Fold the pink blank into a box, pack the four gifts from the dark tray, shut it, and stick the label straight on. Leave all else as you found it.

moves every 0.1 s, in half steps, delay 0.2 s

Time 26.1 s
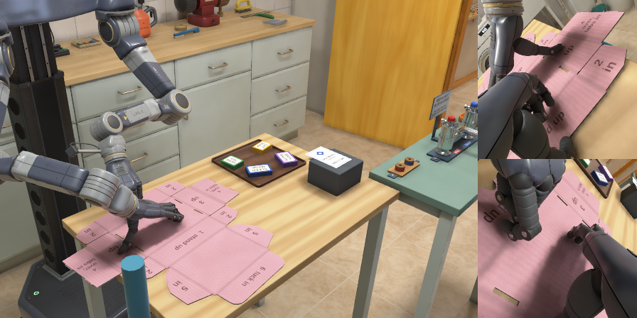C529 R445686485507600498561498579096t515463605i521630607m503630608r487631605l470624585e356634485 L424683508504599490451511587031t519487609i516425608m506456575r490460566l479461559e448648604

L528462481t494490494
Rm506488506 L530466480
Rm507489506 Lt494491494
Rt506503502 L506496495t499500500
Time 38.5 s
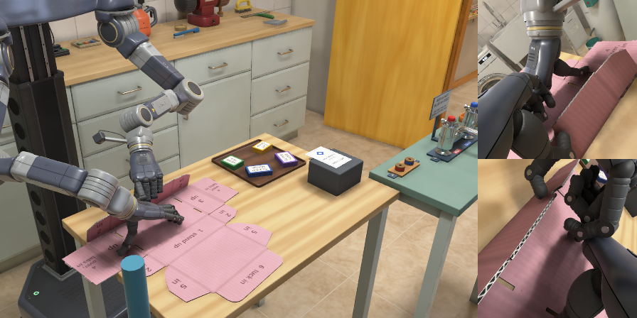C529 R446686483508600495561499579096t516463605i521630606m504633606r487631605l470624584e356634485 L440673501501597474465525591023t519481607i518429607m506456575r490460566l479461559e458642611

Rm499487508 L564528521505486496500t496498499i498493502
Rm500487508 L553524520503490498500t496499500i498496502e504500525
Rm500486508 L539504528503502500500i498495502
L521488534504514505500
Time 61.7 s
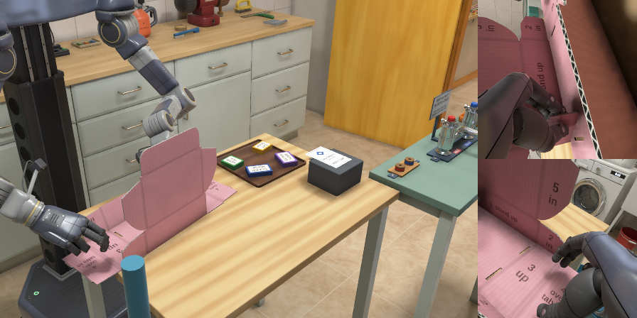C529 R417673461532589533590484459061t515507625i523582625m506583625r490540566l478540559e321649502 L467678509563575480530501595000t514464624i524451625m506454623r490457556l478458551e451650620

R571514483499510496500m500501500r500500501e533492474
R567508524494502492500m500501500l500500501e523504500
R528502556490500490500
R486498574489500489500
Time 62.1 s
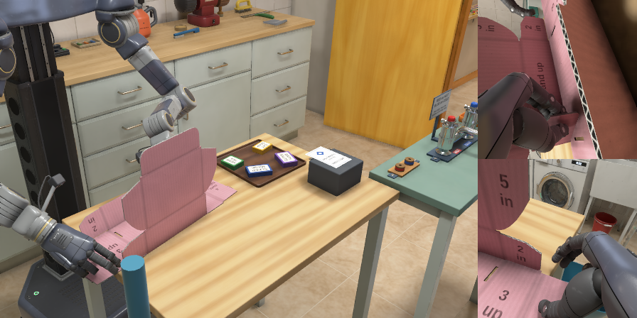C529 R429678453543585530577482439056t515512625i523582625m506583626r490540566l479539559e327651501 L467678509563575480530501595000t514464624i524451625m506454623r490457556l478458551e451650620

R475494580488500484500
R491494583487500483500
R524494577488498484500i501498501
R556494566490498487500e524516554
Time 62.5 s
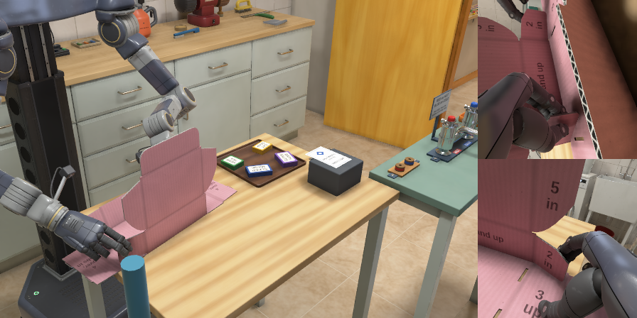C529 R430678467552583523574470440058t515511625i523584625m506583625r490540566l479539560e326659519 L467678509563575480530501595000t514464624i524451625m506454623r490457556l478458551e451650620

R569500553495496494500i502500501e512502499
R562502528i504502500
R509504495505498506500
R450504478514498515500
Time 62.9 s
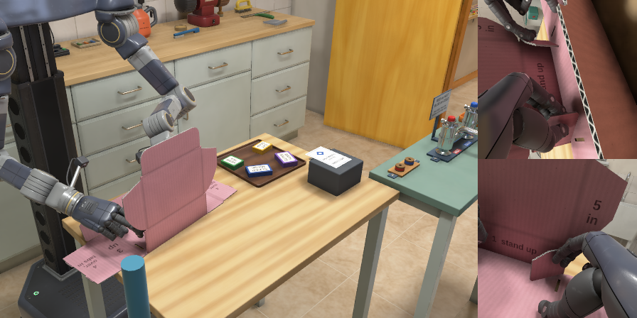C529 R439676480559579516571458443056t515511625i523581626m506582625r490540566l479539560e330664532 L467678509563575480530501595000t514464624i524451625m506454623r490457556l478458551e451650620

R423504456518498524500i500501500m500503500
R424502437521498527500i499501500m500501500
R427500425523500530500e464458404
R429494424522500529500e468450403
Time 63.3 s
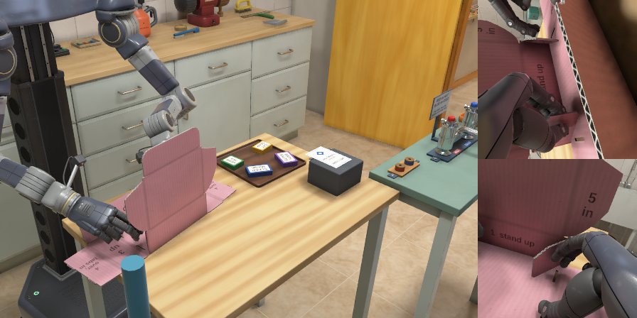C529 R432677477551583523575470440057t515511625i525582626m506583625r490540566l479539560e327662526 L467678509563575480530501595000t514464624i524451625m506454623r490457556l478458551e451650620

R452494448515500519500
R483498481
R499500498501500502500
hold
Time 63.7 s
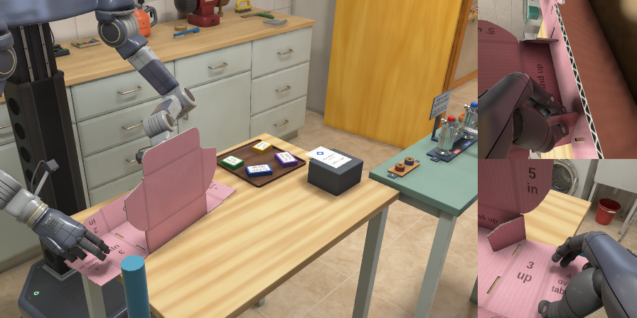C529 R417676463535586536578494438057t515511625i524583626m506584625r490540566l479539560e321654508 L467678509563575480530501595000t514464624i524451625m506455623r490457556l478458551e451650620

R500500503
R473504521495496494500
R443506544490494487500
R469502562
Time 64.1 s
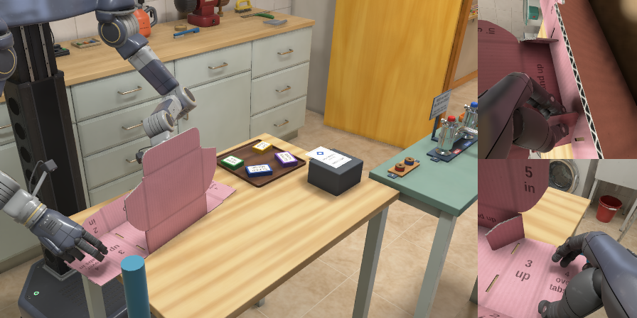C529 R417676462535586536578495438057t515511625i524583626m506584625r490540566l479539560e321653508 L467678509563575480530501595000t514464624i524451625m506454623r490457556l478458551e451650620

R520502568501496502500e514520547
R558502536507496509500e509490465
R579498495511498514500e513466399
R587496491511500517500e531458390
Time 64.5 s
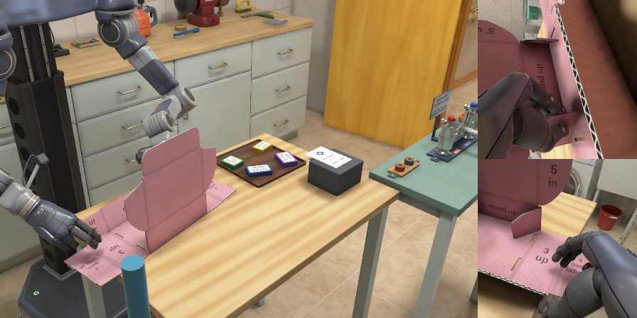C529 R412676474538586534579489440057t515511625i524583626m506584625r490540566l479539560e321660525 L467678509563575480530501595000t514464624i524451625m506454623r490457556l478458551e451650619

R587498518513500517500e546464416
R569504550511502514500e543484457
R545510571509502511500
R515512572505500506500t502502500
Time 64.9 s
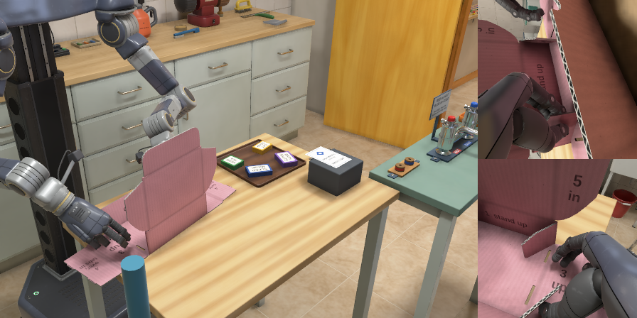C529 R429676476527586543581504441059t514510625i524583626m506584625r490540566l479539560e328652504 L467678509563575480530501595000t514464624i524451625m506455623r490457556l478458551e451650620

R493512553t503501500
R492500503495500494500
R502484448490500487500t502499500
R490478422485494484500
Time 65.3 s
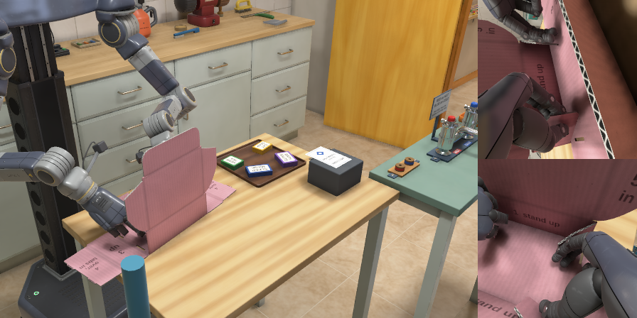C529 R433678490522586546580511441056t515512624i523583626m506584625r490540566l479539560e330655507 L467678509563575480530501595000t514464624i524451625m506454623r490457556l478458551e451650620

R469478420481488482500t499499500e473486488
R458472429476474488500
R460468438474458495500
R464472450474452490500
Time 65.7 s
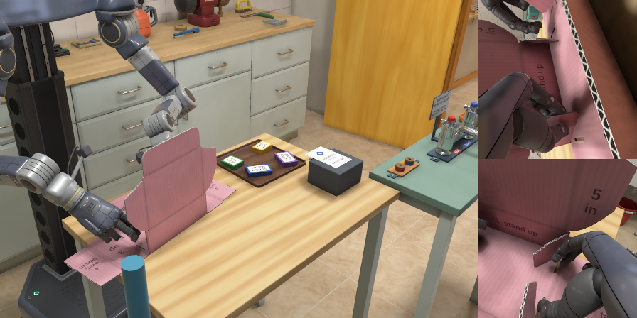C529 R431674476530588538583495445057t516512624i523583626m506583625r490540566l479539560e327653505 L467678509563575480530501595000t514464624i524451625m506454623r490457556l478458551e451650620

R463480462476454478500
R462486471475456471500
R463488475476458466500
R466490476478458464500
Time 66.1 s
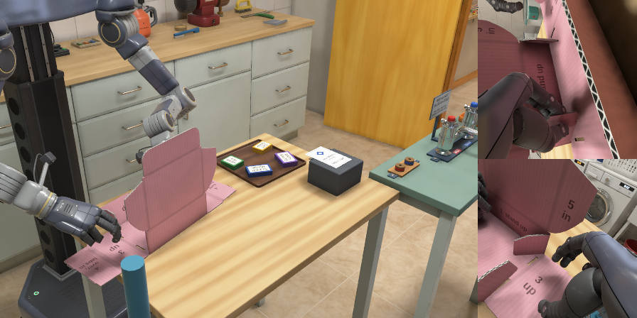C529 R422668464528591529595478477057t516511625i523583626m506583625r490540566l479539560e324647498 L467678509563575480530501595000t514464624i524451625m506454623r490457556l478458551e451650620

R465492474478458464500
R465492474478458464500
R466492476479460466500
R477494483484472477500
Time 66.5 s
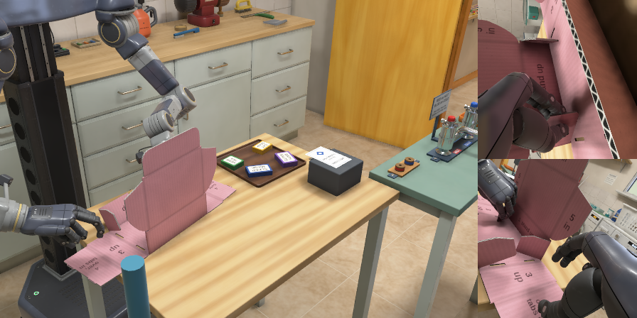C529 R414665458544587525587453512057t515511625i523583626m506583625r490540566l479539560e324647498 L467678509563575480530501595000t514464624i524451625m506454623r490457556l478458551e451650620

hold
hold
hold
hold
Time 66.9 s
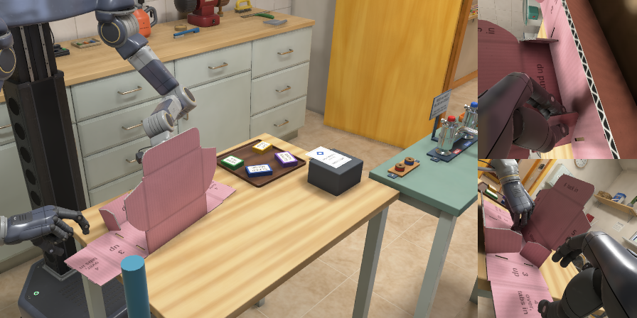C529 R409664455553581526573441535057t515511625i523583626m506583625r490540566l479539560e326644494 L467678509563575480530501595000t514464624i524451625m506454623r490457556l478458551e451650620

hold
hold
R502502499
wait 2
R508540497500494497500t500497500i500502500m500502500
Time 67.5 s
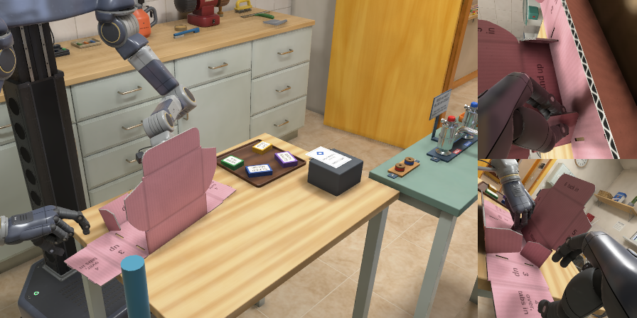C529 R409664455553581526573441535057t515511625i523583626m506583625r490540566l479539560e326644494 L467678509563575480530501595000t514464624i524451625m506454623r490457556l478458551e451650620

R514578495502490493500t500488500i500511500m500510500e535492483
R519572505t500487500i500512500m500512500e528498491
R521544521499498498500
R524518532
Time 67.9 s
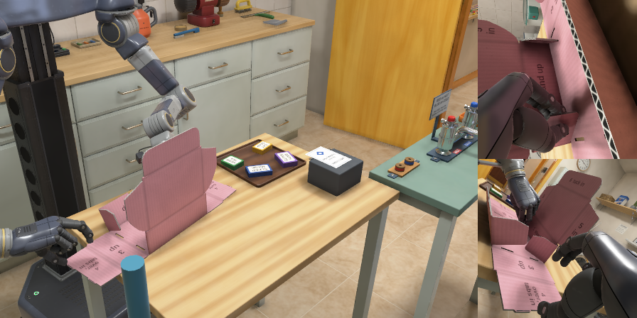C529 R411673454554579529570439537065t515507625i524587626m506587626r490540566l479539560e330643492 L467678509563575480530501595000t514464624i524451625m506454623r490457556l478458551e451650620

R524494534500500500500
R521468534
R518448537
R519432538t502506502
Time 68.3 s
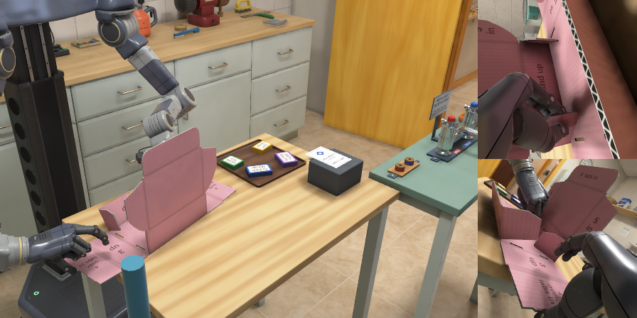C529 R416677460554579529569438538084t515496624i524595626m506596625r490540566l479539560e331646495 L467678509563575480530501595000t514464624i524451625m506455623r490457556l478458551e451650620

R523426536t504508502e487500503
R528428536t505508502
R533434543t505507501
R538442552t504506501
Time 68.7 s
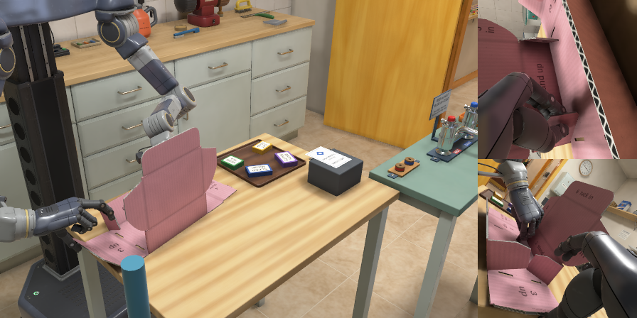C529 R419663466554579528569439538086t512495624i524595626m506596625r490540566l479539560e328648497 L467678509563575480530501595000t514464624i524451625m506455623r490457556l478458551e451650620

R541452557
R542466558e507506502
R544476557t503502500
R542488554t503501500
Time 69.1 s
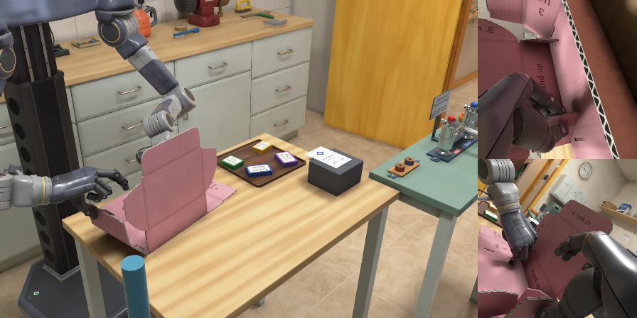C529 R427650477554579529569439538080t515500625i524595626m506596625r490540566l479539560e329648498 L467678509563575480530501595000t514464624i524451625m506455623r490457556l478458551e451650620

R538500549t502501500
R531514544t501501500
R527520538
R516516521
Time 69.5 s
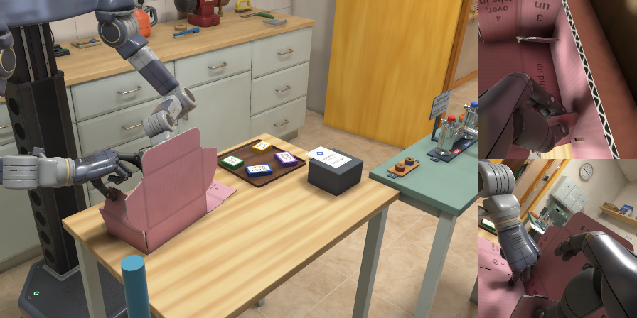C529 R436647489554579529569439538082t516499624i524595626m506596625r490540566l479539560e332650499 L467678509563575480530501595000t514464624i524451625m506455623r490457556l478458551e451650620

hold
hold
hold
R482490471501502502500t504501501i500503500m500503500e489488486 L500522500507500509500
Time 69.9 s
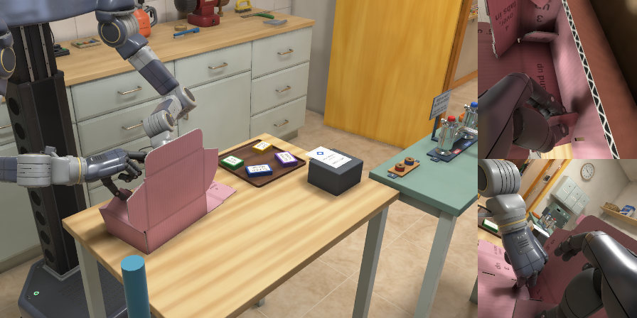C529 R439650494554579529569439538084t514496624i524595626m506596625r490540566l479539560e333652501 L467678509563575480530501595000t514464624i524451625m506455623r490457556l478458551e451650620

R460480438500502503500e480478475 L502512499511500514500
R446492420500504503500t502499501e478480481 L505504496512502516500
R443512420500506503500t500499501e478486491 L503498498511502514500
R440524422500506503500t499499500e478490494 L502500499507500510500
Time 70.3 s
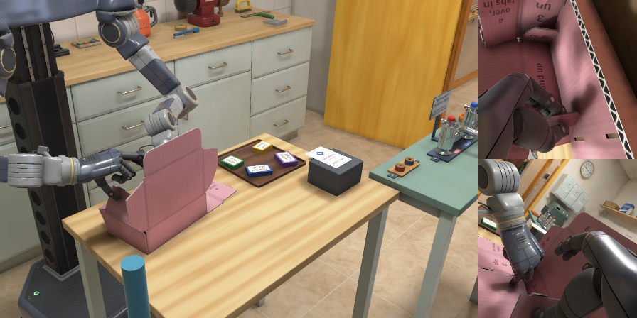C529 R435648487553580528570440538085t517498625i524598626m506598625r490540566l479539560e331650499 L467678509560578482530499595000t515464624i524451625m506455623r490457556l478458551e453648618

R437526425501508504500e478490494 L497508500
R429520431505514506500t498499499e475490497 L495518504499500498500
R423514436509518508500e470490500 L493528508495502494500
R421512437510518510500 L493534508494502492500
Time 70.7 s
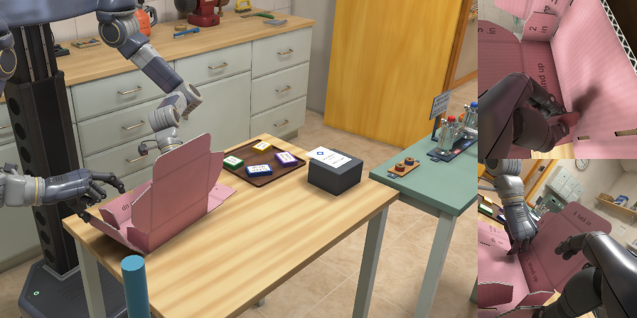C529 R422652470553581526574441533087t517496625i524598626m506598625r490540566l479539560e326647497 L468676508556582486530496595000t515464624i524451625m506454623r490457556l478458551e456645616

R428510442509518511500 L495536506494500492500
R458506465506512508500 L498534504
R487502487
hold
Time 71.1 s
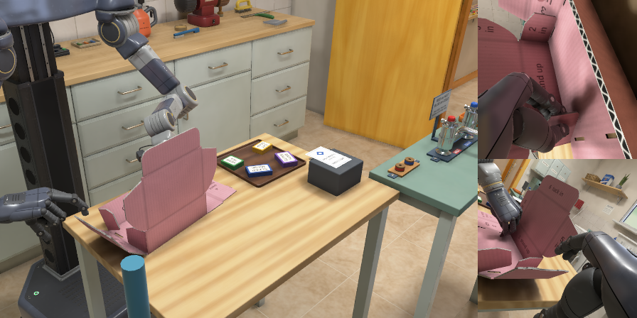C529 R405655456551583524581445519088t515495624i524598626m506598625r490540566l479539560e320645497 L467678509562576480530500595000t515464624i524451625m506455623r490457556l478458551e452649619

hold
hold
hold
hold
